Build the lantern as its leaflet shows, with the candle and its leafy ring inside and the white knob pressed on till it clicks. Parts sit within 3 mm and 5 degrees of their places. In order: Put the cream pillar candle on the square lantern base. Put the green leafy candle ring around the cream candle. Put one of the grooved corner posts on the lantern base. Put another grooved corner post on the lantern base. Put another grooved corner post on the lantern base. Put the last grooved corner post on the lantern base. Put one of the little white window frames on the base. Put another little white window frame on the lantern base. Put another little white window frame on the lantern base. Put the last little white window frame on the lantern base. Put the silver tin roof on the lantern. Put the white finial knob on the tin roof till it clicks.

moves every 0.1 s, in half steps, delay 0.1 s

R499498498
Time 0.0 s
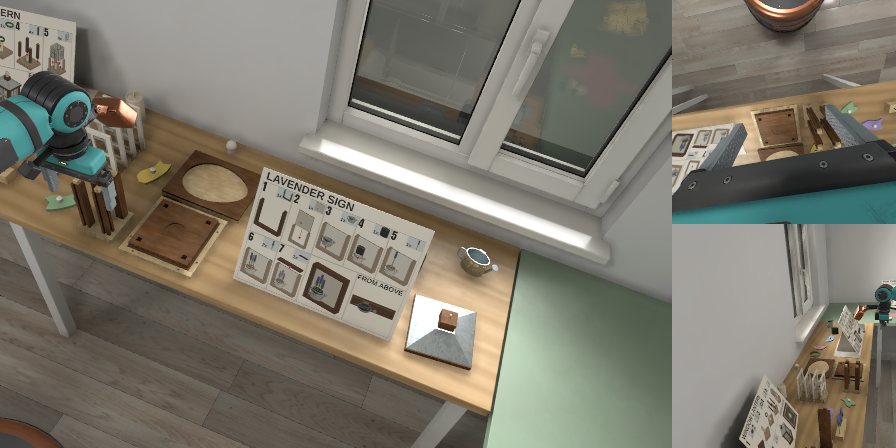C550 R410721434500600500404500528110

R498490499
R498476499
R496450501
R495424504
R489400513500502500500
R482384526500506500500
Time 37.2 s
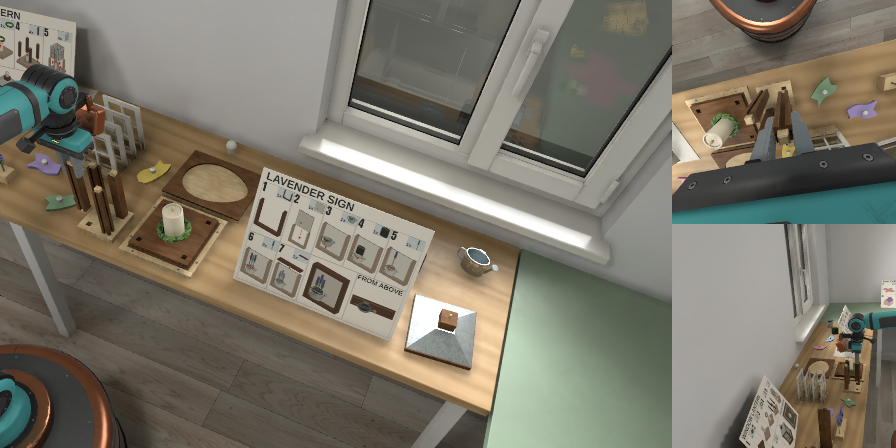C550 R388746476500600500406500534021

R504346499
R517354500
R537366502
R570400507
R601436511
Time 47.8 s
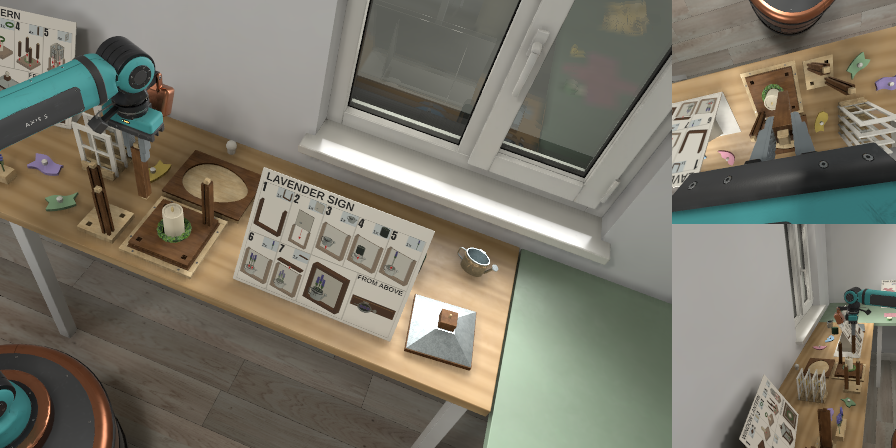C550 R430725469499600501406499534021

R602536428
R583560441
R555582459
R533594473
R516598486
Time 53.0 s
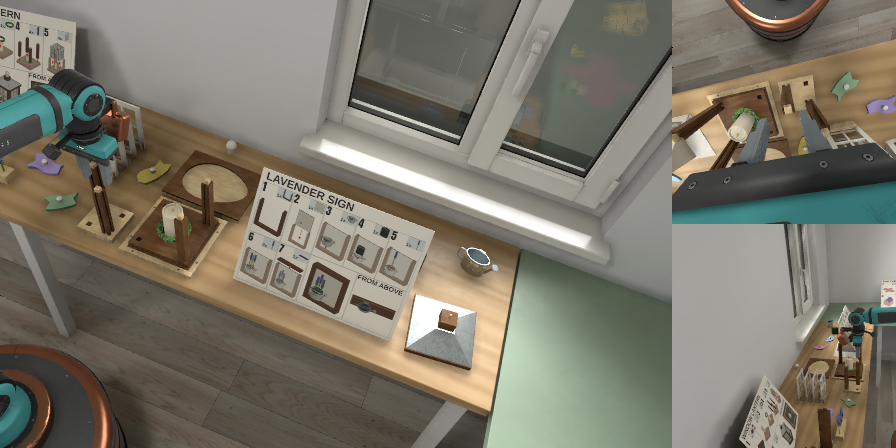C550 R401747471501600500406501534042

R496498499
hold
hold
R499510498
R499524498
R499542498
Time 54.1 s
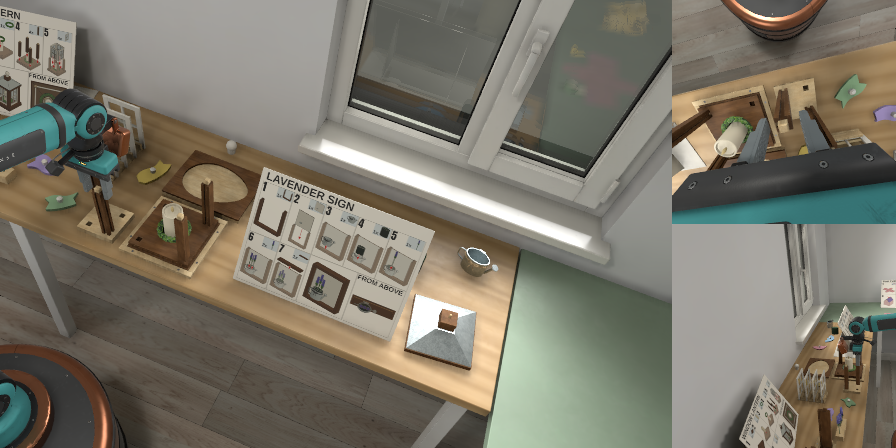C550 R401762472500600500406500534042

R499520498
hold
R499500498
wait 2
R497498499500500500460
R497498499500500500460
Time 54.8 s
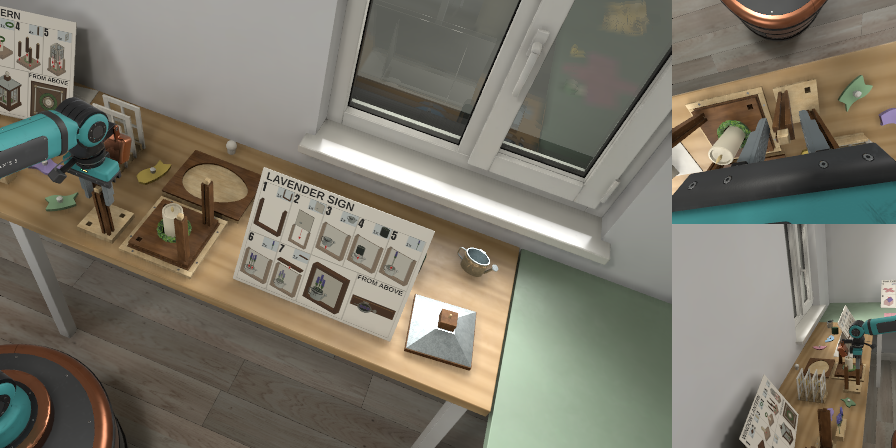C550 R401764471500600500406500534042

R499498498500500500464
R499498498
hold
hold
R499484498
R500466500
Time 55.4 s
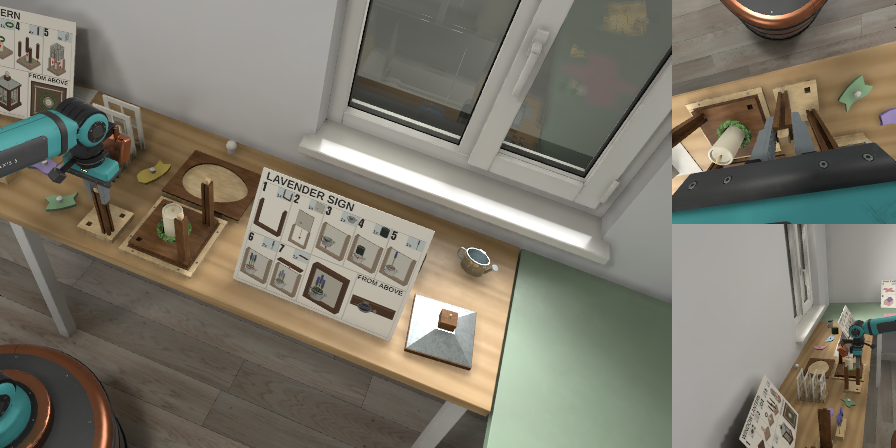C550 R401764471500600500406500534021

R503440501
R508426506
R528432520
R552448539
R579470561
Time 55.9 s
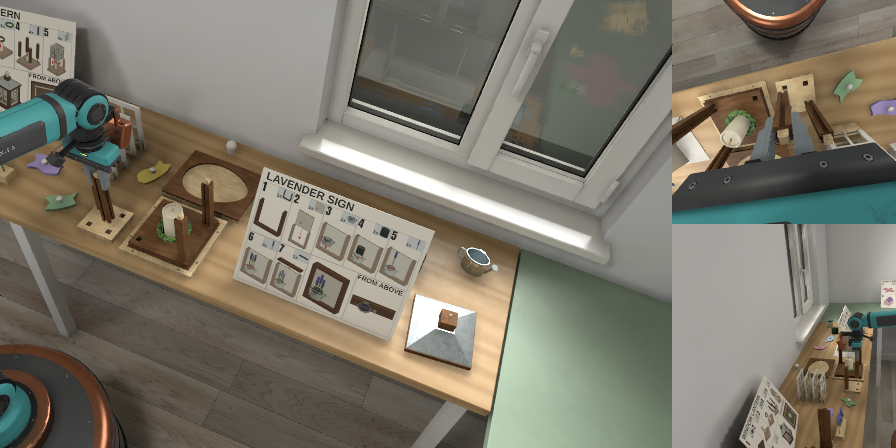C550 R403752473500600500406500534021

R599484575
R607490581
R605492579
R589498566
R570506552
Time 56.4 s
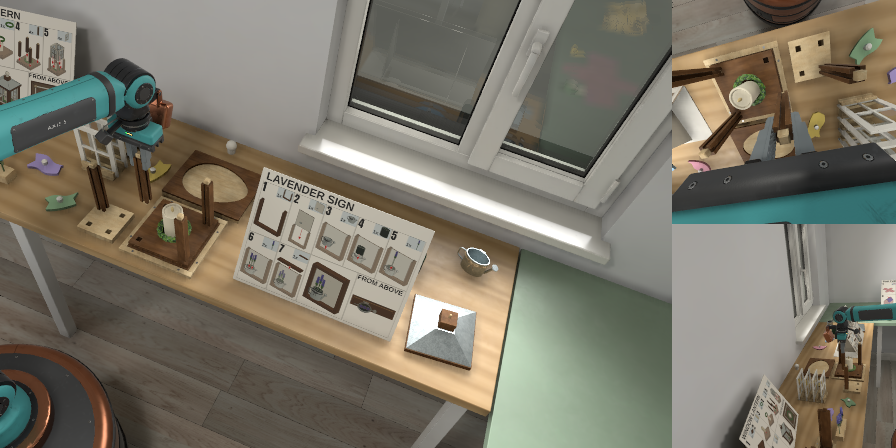C550 R424749490499600499406500534021

R542518529
R520526514
R504520505
R498510501
hold
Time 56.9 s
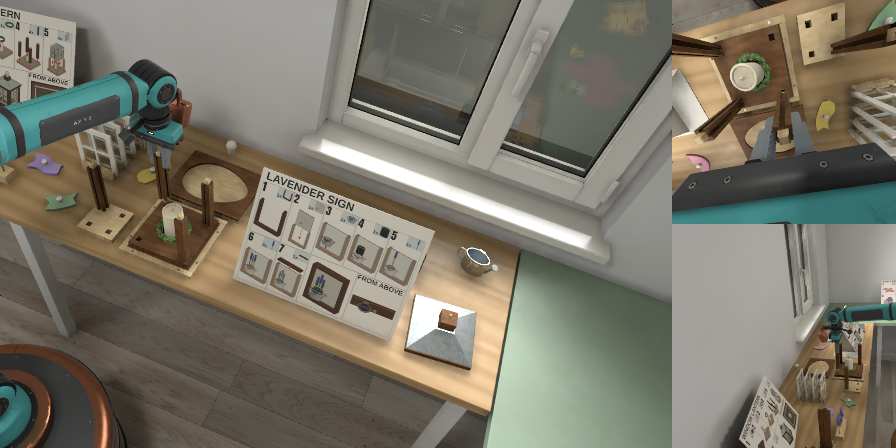C550 R432753495500600500406500534021

hold
hold
R497510499
R497524499
R498530501
R498528501
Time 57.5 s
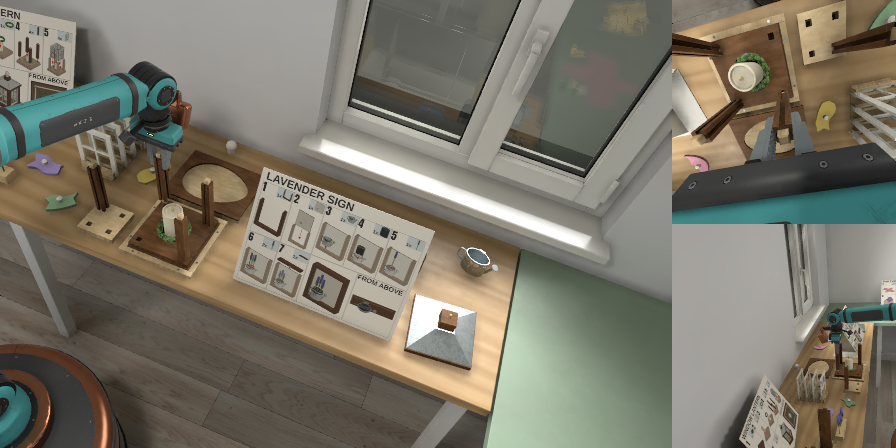C550 R432755495500600500406500534021

R497520499
R497518499
R499516496
R499514498
R499508498
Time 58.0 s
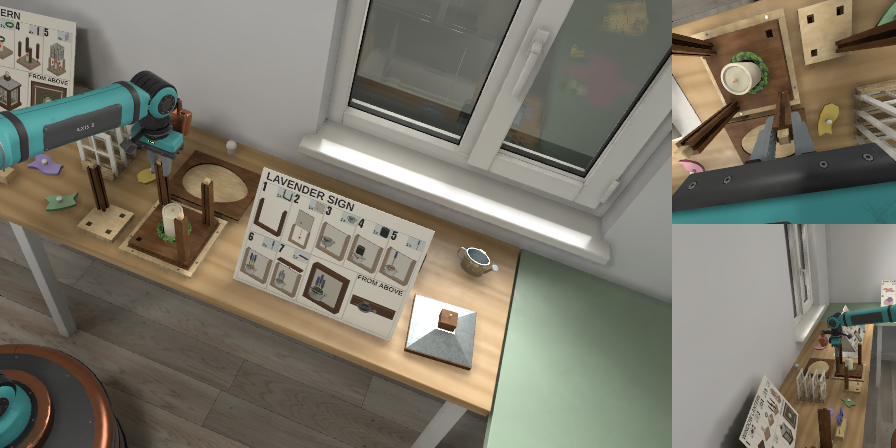C550 R432761495500600500406500534021

hold
hold
R497500499500500500521
hold
hold
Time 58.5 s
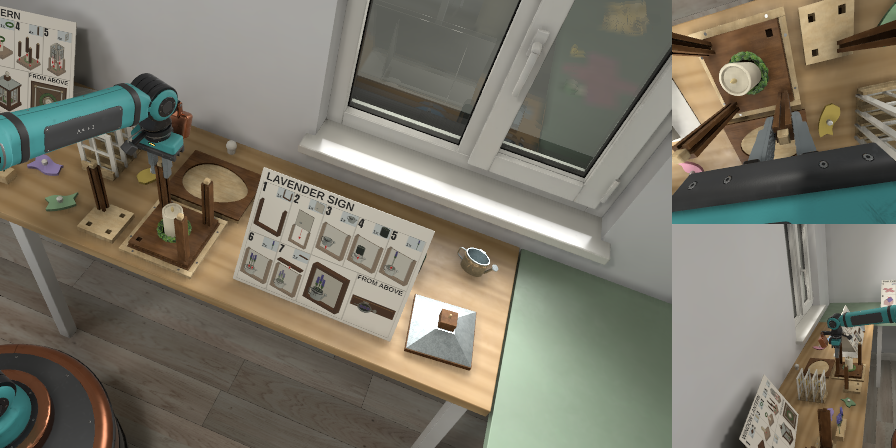C550 R432762495500600500406500534042

hold
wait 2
R499482498
R499466498
R499438498
R495418498
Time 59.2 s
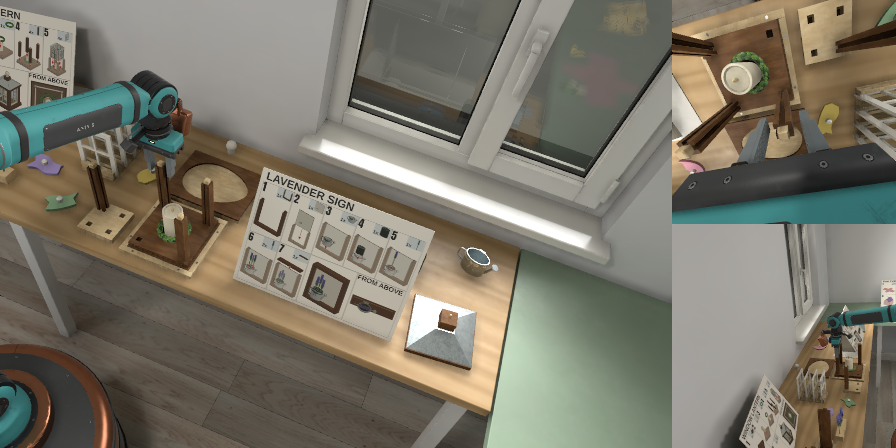C550 R432759495500600500406500534042

R482416496
R462430495
R428458490
R400482487
R374498481
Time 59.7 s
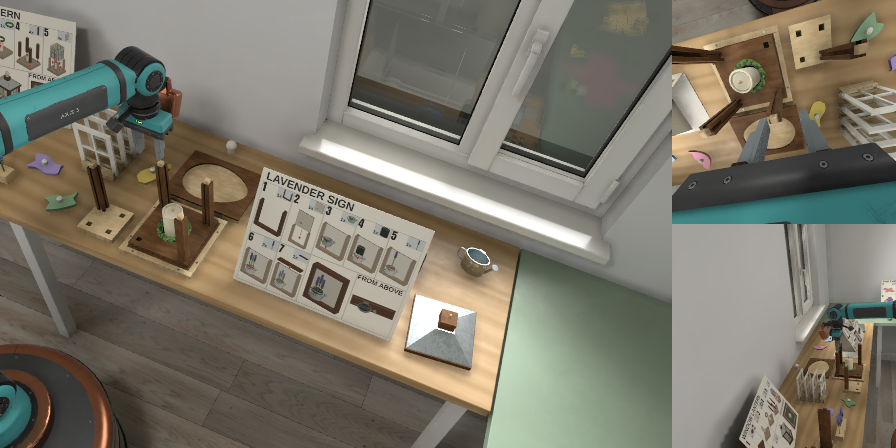C550 R422745494500600500406500534042

R366504482
R372506482
R386506484
R412504487
R439502490
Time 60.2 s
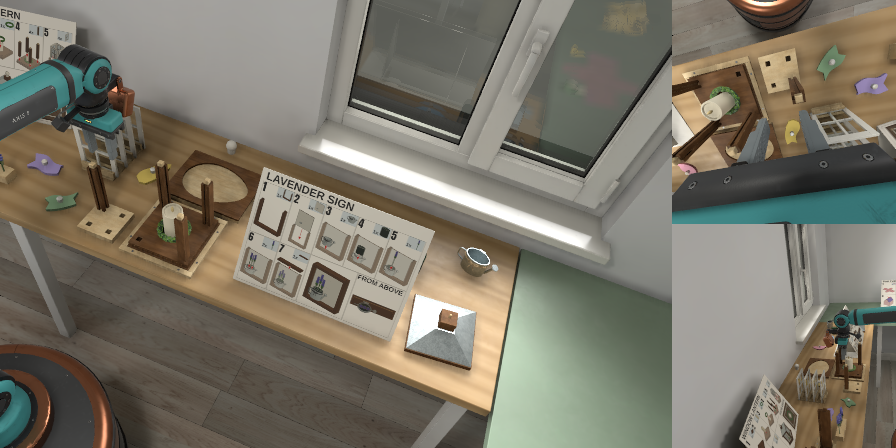C550 R398747491501600500406501534042

R468500494
hold
hold
hold
R499510498
R499522498
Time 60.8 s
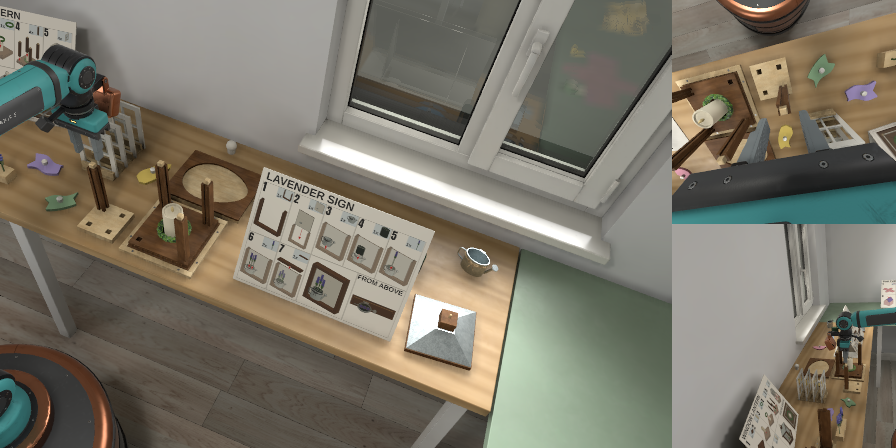C550 R393747490500600500406500534042

R499542498
R499556498
R499566498
R499564498
R499554498
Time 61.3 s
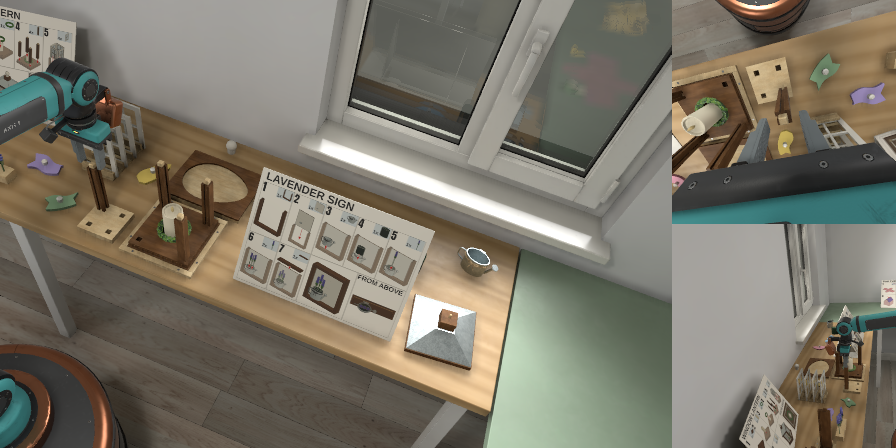C550 R393756490500600500406500534042

R499538498
R499520498502500499500
hold
hold
hold
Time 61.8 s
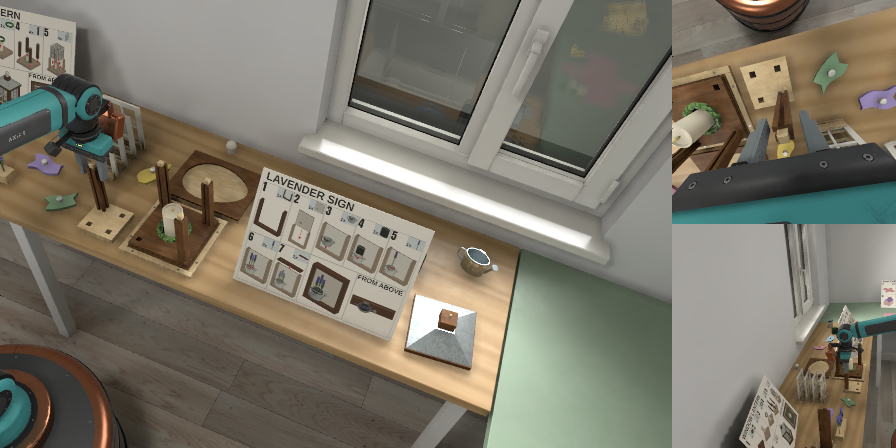C550 R393764490500600500406500534042

hold
R499498498500500500460
R499498498500500500460
R499498498500500500471
hold
